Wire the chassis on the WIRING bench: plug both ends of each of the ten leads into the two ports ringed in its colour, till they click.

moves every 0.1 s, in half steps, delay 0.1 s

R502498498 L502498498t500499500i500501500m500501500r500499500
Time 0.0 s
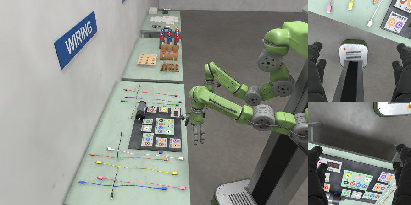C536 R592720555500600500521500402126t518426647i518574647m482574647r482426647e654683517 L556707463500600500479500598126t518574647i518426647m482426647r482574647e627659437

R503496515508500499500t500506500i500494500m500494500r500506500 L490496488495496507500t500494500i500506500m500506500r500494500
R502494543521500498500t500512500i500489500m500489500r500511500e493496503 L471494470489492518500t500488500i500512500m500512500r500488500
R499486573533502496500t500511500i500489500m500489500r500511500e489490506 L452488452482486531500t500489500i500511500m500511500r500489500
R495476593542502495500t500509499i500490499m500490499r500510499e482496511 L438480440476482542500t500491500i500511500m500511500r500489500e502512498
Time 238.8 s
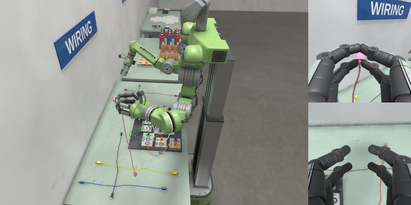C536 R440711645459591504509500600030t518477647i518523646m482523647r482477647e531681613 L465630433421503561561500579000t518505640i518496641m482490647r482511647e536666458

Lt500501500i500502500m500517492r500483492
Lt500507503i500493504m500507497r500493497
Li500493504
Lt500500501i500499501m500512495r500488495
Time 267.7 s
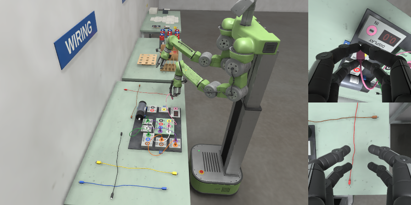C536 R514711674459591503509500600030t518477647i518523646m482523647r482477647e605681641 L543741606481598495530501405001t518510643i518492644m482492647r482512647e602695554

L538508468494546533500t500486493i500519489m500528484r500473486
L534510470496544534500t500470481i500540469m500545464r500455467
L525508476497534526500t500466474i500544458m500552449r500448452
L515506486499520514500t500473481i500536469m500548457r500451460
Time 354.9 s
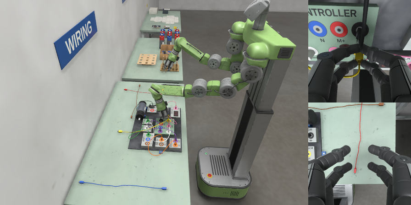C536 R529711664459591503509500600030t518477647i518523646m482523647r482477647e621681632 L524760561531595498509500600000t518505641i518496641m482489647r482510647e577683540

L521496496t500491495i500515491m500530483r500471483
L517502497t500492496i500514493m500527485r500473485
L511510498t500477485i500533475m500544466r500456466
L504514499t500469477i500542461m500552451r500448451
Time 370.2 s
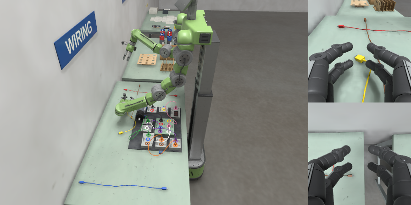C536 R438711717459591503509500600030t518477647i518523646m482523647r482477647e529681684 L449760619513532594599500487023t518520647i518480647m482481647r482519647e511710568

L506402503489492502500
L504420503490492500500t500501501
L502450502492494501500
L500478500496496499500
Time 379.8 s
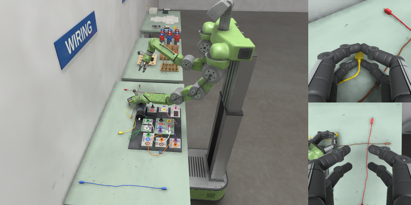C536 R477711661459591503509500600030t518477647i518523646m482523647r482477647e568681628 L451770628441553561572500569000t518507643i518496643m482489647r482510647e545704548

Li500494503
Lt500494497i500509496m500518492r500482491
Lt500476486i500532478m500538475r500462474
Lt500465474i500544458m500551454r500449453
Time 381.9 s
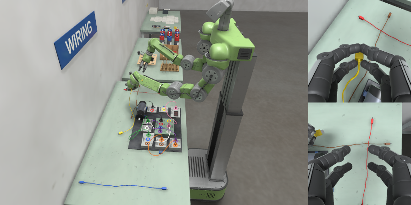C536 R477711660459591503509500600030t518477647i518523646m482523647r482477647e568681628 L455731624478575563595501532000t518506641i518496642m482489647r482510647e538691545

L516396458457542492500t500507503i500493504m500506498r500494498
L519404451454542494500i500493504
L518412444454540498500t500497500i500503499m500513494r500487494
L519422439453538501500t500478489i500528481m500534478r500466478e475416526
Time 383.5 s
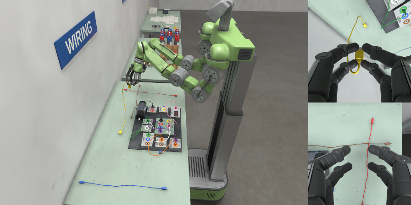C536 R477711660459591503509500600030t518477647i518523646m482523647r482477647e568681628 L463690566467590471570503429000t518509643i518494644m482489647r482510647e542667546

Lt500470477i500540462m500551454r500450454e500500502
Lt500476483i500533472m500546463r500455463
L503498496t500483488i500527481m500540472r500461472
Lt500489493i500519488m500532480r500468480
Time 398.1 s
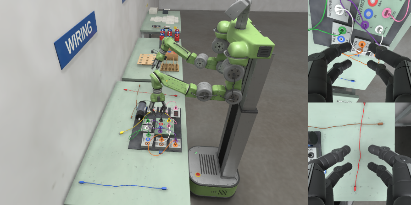C536 R504711667459591503509500600030t518477647i518523646m482523647r482477647e596681635 L507725529504599485598500521030t518523647i518477647m482477647r482523646e580683529

L472482452523444510500e481492470
L472484452522444512500e485504469
L474486453519446516500
L474486453517446517500
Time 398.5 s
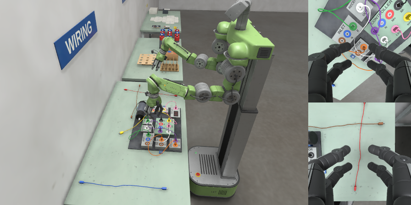C536 R504711667459591503509500600030t518477647i518523646m482523647r482477647e596682635 L500721519498600503580499560030t518523647i518477647m482477647r482523646e576680522

L477488451517446519500
Re498498500 L478490453514446521500e510528477
Re498496500 L482490454512446523500e515536483
L482492456510446524500
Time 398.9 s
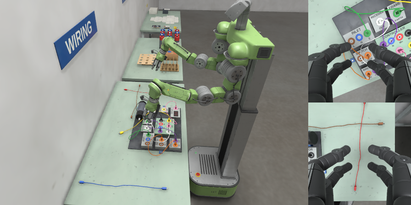C536 R504711667459591504509500600030t518477647i518523646m482523647r482477647e595681635 L494719509482598511550500587030t518523647i518477647m482477647r482523646e577682517

L484494456507444526500
L486496463506450523500
L492496476503466517500
L496496487501482508500
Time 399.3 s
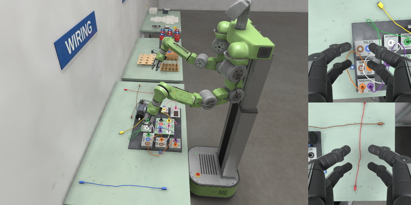C536 R504711667459591504509500600030t518477647i518523646m482523647r482477647e596681635 L490718501462592506515500599030t518523647i518477647m482477647r482523646e583688515

L499498496499492504500
hold
hold
hold
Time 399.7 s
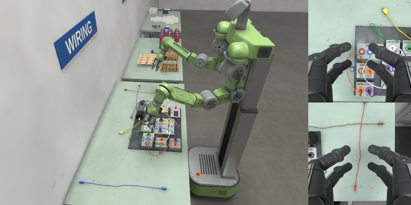C536 R504711667459591504509500600030t518477647i518523646m482523647r482477647e596681635 L489718500460591503509500600030t518523647i518477647m482477647r482523646e584689515

hold
hold
hold
L504498501
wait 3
B500503500
B501510500
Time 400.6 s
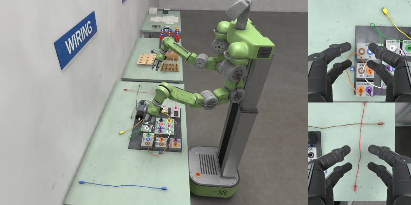C536 R504711667459591504509500600030t518477647i518523646m482523647r482477647e596681635 L490718500460591503509500600030t518523647i518477647m482477647r482523646e584689515

B503519500
B505527500
B506535500
B507543500
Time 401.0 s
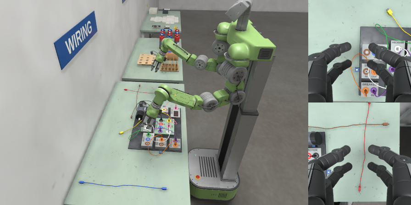C536 R502711659459591503509501600030t518477647i518523646m482523647r482477647e594681628 L488717492459591503509501600030t518523647i518477647m482477647r482523646e583689509

B508549500
B509554500
B509558500
B510561499
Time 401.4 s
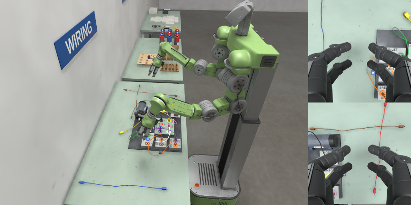C536 R497711638459591503509500600030t518477647i518523646m482523647r482477647e589681608 L482718470460591503509500600030t518523647i518477647m482477647r482523646e578689489

B511564499
B511565500
B510565501
B510564500
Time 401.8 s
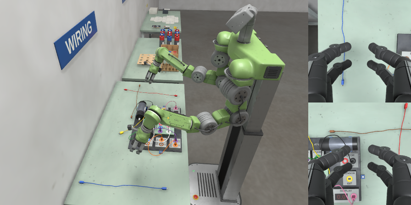C536 R490711611459591504509500600030t518477647i518523646m482523647r482477647e582681581 L475718443460591503509500600030t518523647i518477647m482477647r482523646e571689462

B510561500
B510558500
B509553500
B508548499
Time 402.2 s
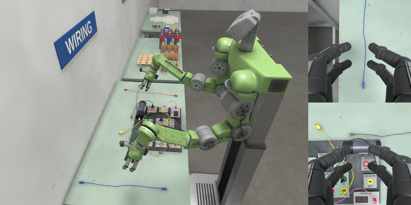C536 R484711584459591504509500600030t518477647i518523646m482523647r482477647e575681555 L469718417460591504509500600030t518523647i518477647m482477647r482523646e564689436

B507541500
B505535500
B504526500
B503518500
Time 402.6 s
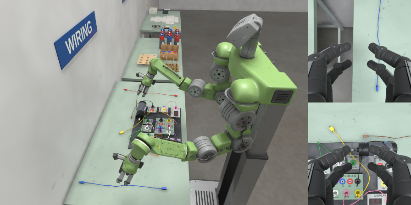C536 R479711568459591504509500600030t518477647i518523646m482523647r482477647e571681537 L464718400460591504509500600030t518523647i518477647m482477647r482523646e560689418

B502510500
hold
hold
hold
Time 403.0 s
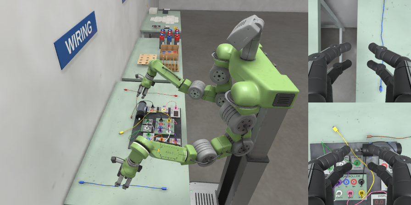C536 R478711564459591504509500600030t518477647i518523646m482523647r482477647e570681532 L463718397460591504509500600030t518523647i518477647m482477647r482523646e558689413

hold
hold
hold
R488502486502488511500
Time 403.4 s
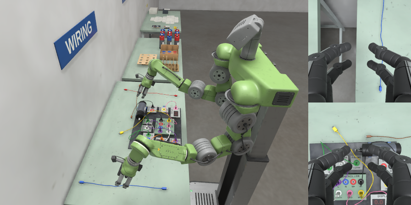C536 R479711565459591504509500600030t518477647i518523646m482523647r482477647e570681532 L464718397460591503509500600030t518523647i518477647m482477647r482523646e558689413

R472510475502476523500
R458532462498466532500
R447554456495460538500
R442576453493460539500
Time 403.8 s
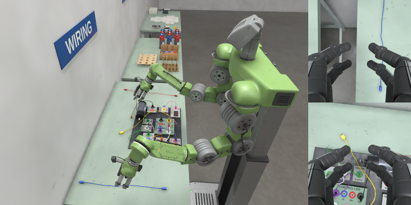C536 R471716558444583494490500599030t518477647i518523646m482523647r482477647e572686531 L464718397460591503509500600030t518523647i518477647m482477647r482523646e558689413

R441586455491462539500
R445594457490464535500
R448596462490468533500
R454598465488470530500
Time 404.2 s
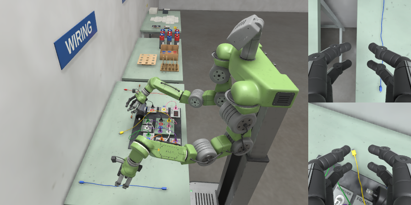C536 R458734548430566472463500593030t518477647i518523646m482523647r482477647e571698532 L463718397460591503509500600030t518523647i518477647m482477647r482523646e558689413

R459600470487472526500
R464598475488476522500
R469594480488480520500
R478568486491486515500
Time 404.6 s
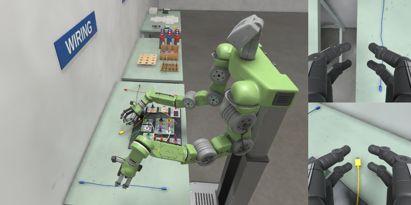C536 R448755541427549452445500584030t518477647i518523646m482523647r482477647e563704537 L464718397459591503509500600030t518523647i518477647m482477647r482523646e558689413

R489538492495492507500
R499516496
hold
Re500516500
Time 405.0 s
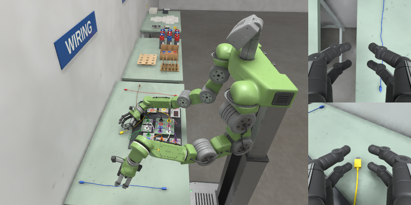C536 R446763540428544447441500580030t518477647i518523646m482523647r482477647e555705541 L463718397460591503509500600030t518523647i518477647m482477647r482523646e558689413

R502496500500500502500
R500498500
R500498500
hold
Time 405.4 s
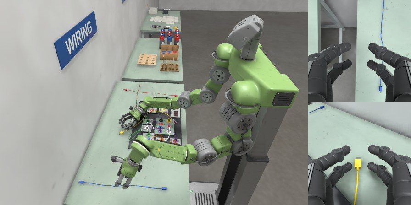C536 R446763540428543446440500580030t518477647i518523646m482523647r482477647e555706541 L464718397460591503509500600030t518523647i518477647m482477647r482523646e558689413

hold
R501514492500502498500t500505500i500495500m500495500r500505500
R499532484500504498500
R499536486t500502500i500498500m500499500r500501500
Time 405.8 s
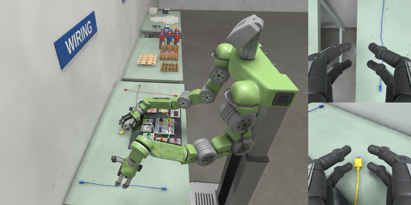C536 R446765539427544447441500581026t518479647i518521646m482521647r482479647e555706540 L464718397460591503509500600030t518523647i518477647m482477647r482523646e558689413

R501530494502502500500t500508497i500488496m500488496r500512496
R502522500t500501500i500499500m500499500r500501500
R504516499t500506498i500492497m500491497r500508497
Rt500497502i500504502m500504502r500496502
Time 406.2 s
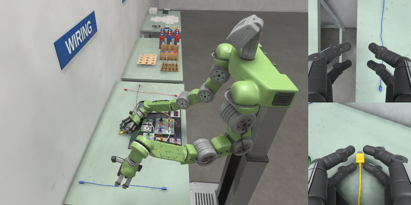C536 R445771537427545448442500582014t518484646i518515645m482515645r482486645e553707540 L463718397460591503509500600030t518523647i518477647m482477647r482523646e558689413

R502502498t500497501
Rm500506502r500494502
Rm500506502r500494502
Rr500494502
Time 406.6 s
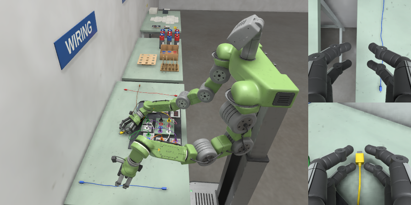C536 R445771537427544449442499582020t518482647i518517647m482516646r482484646e553707540 L464718397459591503509500600030t518523647i518477647m482477647r482523646e558689413

R502500498m500505501
Rt500503500i500497500m500499501r500500501
Rt500505500i500495500m500495500r500504500
R504500499i500495500r500505500
Rt500505500i500495500m500493499r500506500
Rt500505500i500495500m500494500r500506500
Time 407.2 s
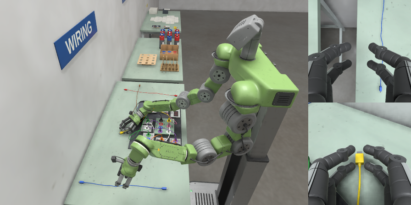C536 R445771537427544448442500582012t518486646i518514647m482515647r482484647e553707540 L464718397460591503509500600030t518523647i518477647m482477647r482523646e558689413

Rt500505500i500495500m500495500r500506500
Rt500505500i500495500m500495500r500507499
Rt500505500i500495500m500494500r500507499
Rt500503499i500495498m500494498r500508497
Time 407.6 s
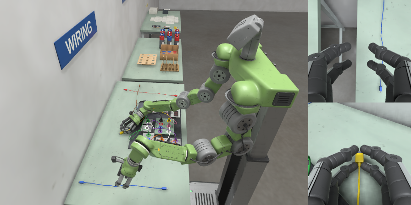C536 R445771537427544448442500582000t518492647i518508647m482510647r482489647e553707540 L464718397460591503509500600030t518523647i518477647m482477647r482523646e558689413

Rt500515492i500477487m500475486r500526486
Rt500520487i500470479m500467478r500534478
Rt500513492i500480488m500476486r500525486
Rt500505497i500491495m500485492r500516492
Rt500498500i500500499m500494497r500507497
R502500498501500496500
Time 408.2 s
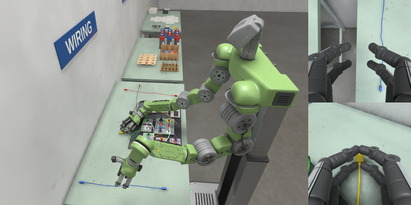C536 R445771537427544448442500582000t518494645i518505645m482509648r482489648e553707540 L464718397460591503509500600030t518523647i518477647m482477647r482523646e558689413

R500500498503500494500r500507497
R500500498505500493500
R500500498505500493500t500515491i500478487m500473484r500528484
Rt500529480i500461469m500456465r500545465
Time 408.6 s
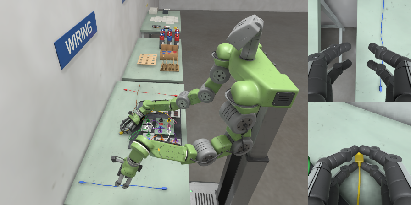C536 R445771537429549450442500582000t518493645i518506645m482509647r482489648e553706540 L464718397460591503509500600030t518523647i518477647m482477647r482523646e558689413

Rt500532475i500458461m500451455r500551455
Rt500526482i500465472m500456465r500545465
Rt500519487i500472480m500462473r500539473
Rt500513492i500480488m500470482r500531482
R504494501t500506496i500489494m500478489r500523489
R504484501t500499499i500499499m500488494r500513494
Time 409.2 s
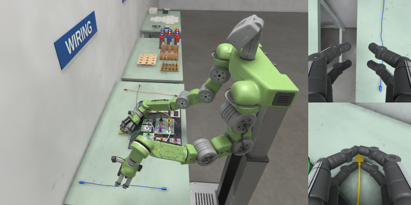C536 R445771537429550450442500582000t518494644i518504643m482509647r482489648e553706540 L464718397460591503509500600030t518523647i518477647m482477647r482523646e558689413

R502468500t500496501i500505502m500494497r500507497
R502456498500498500500i500505502
R506448501503492496500
R513444508505484493500t500515492i500481488m500473484r500528484
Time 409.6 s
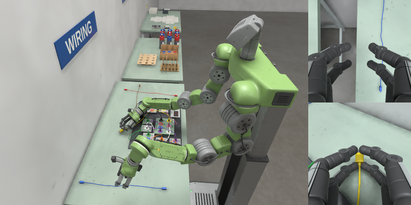C536 R445764537430550449441500581002t518490645i518508645m482510647r482489647e555706539 L463718397460591503509500600030t518523647i518477647m482477647r482523646e558689413

R519430518510472488500t500529480i500461469m500456465r500545465e478468522
R528420524515460483500t500533474i500457458m500448450r500553450
R537416531522454482500t500527480i500463468m500452458r500549458
R544422535524450480500t500521486i500470477m500457468r500543467
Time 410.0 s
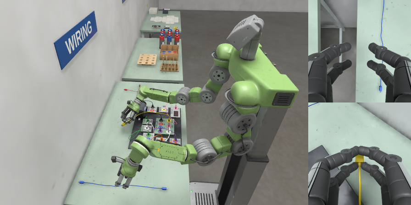C536 R451750541448562441425500566000t518495642i518504642m482510647r482489647e552700542 L464718397460591503509500600030t518523647i518477647m482477647r482523646e558689413

R548434535526450482500t500514491i500477485m500464476r500537476
R550442536529448485500t500508495i500486492m500472484r500529484
R555454534531448487500t500502498i500495497m500481490r500520490
R555462534530448489500t500495501i500505502m500491496r500510496
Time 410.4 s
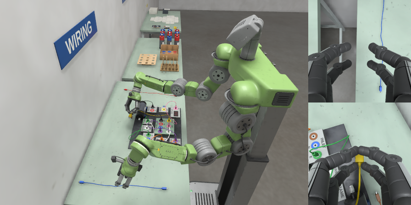C536 R461737549477578442406499535000t518493642i518504642m482510647r482489647e544686548 L463718397460591503509500600030t518523647i518477647m482477647r482523646e558689413

R559470535530448491500t500494502i500507503m500494497r500507497
R560474538532448494500i500506503
R562480538533450498500t500513494i500482490m500473485r500528484
R564486538532448502500t500530482i500462470m500455466r500545465
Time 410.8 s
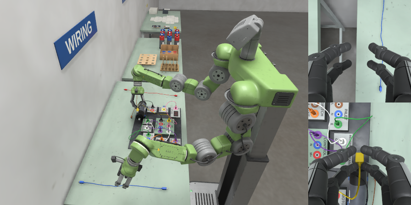C536 R474732557500591458400499499005t518488644i518509645m482510647r482490647e542678548 L463718397460591503509500600030t518523647i518477647m482477647r482523646e558689413

R566492539532448504500t500535475i500457459m500448451r500552450e530502481 Le498502500
R566496541530448505500t500527481i500464469m500452459r500549458e541504477 Le496504499
R568502541529450509500t500520486i500471478m500457468r500543467
R567506543528450511500t500514491i500478486m500464476r500537476
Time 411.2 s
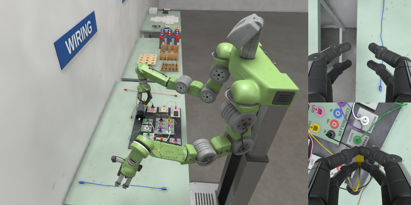C536 R488730567507598481407499463000t518495642i518504641m482510647r482490647e550679544 L464718397460591503509500600030t518523647i518477647m482477647r482523646e558690413

R565508545526450515500t500508495i500486492m500472484r500529484
R563510544523452517500t500502498i500495498m500481490r500520490
R563514542521454516500t500495502i500505503m500491496r500510496
R560514540519456518500t500494502i500507504m500493497r500507497
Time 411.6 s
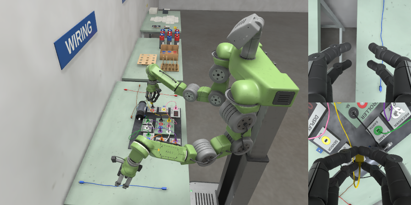C536 R501733577498600501426499433000t518492642i518504642m482510647r482490647e564691539 L464718397460591503509500600030t518523647i518477647m482477647r482523646e558690413

R556514539517460519500
R552516538517462519500t500513494i500482490m500473485r500528485
R548516537515462519500t500530481i500461469m500455465r500545465
R546518537511464518500t500535475i500457458m500448450r500552450
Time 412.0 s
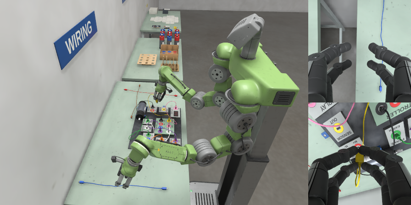C536 R512736585482598510449500414000t518493642i518504642m482510647r482490647e577704535 L464718397460591503509500600030t518523647i518477647m482477647r482523646e558690413

R544518537509464520500t500527481i500464469m500452459r500549458
R542520536508464522500t500520487i500471478m500457468r500543468
R544524537508464522500t500514491i500478485m500464476r500537476
R541524534506464521500t500508495i500486492m500472484r500529484
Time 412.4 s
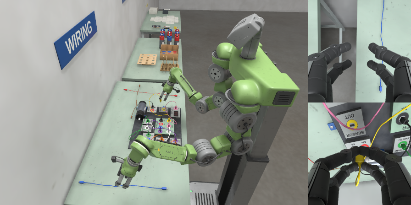C536 R520740593464593509474499403000t518495641i518504642m482510647r482490647e586711532 L464718397460591503509500600030t518523647i518477647m482477647r482523646e558690413

R530518526505472517500t500501499i500495498m500481491r500520490
R519510516502484511500t500495502i500504503m500491496r500510496
R509504506t500494502i500507503m500493497r500507497
Rt500495502i500506503
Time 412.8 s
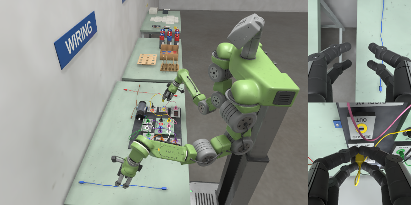C536 R526744598453588504491500400000t518491643i518506644m482510647r482490647e590714532 L464718397460591503509500600030t518523647i518477647m482477647r482523646e558690413

Rt500513494i500482490m500473485r500528485
Rt500529482i500461470m500455466r500545465
Rt500535474i500456457m500448450r500552449
R502498500t500527481i500464468m500452459r500549458
